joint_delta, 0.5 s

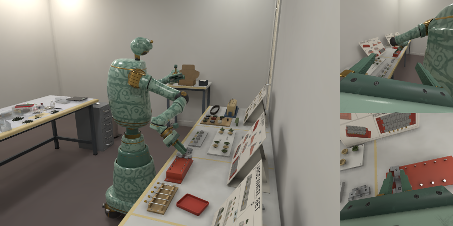R joints 76 12 119 112 19 -113 105, 308 -614 878, 66 -30 -69, -42 -91 0, 21. L joints 32 50 -19 125 -69 70 -87, 361 107 1157, -10 -99 -7, -96 11 -25, 110. Torso joints 343. Base. Camera 109 -1854 1469, 10 95 -28, 99 -10 -1

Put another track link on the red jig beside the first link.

R565411565636627479429537 L500500500499500500499500
